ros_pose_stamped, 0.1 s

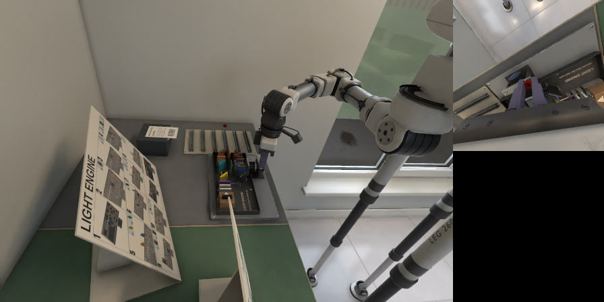R 567 -67 882, 1 0 -100, 3 100 0, 14. Base. Camera 636 575 1389, 8 -80 -60, -98 -17 10
pose: {position: {x: 0.5672, y: -0.0674, z: 0.8825}, orientation: {x: 0.015, y: 1.000, z: -0.001, w: 0.003}}
gripper: {position: 0.0140}
base: {forward: 0.0000, left: 0.0000, turn_left: 0.000}

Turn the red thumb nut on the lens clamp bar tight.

pose: {position: {x: 0.5672, y: -0.0676, z: 0.8825}, orientation: {x: 0.269, y: 0.963, z: -0.001, w: 0.002}}
gripper: {position: 0.0000}
base: {forward: 0.0002, left: -0.0002, turn_left: 0.000}
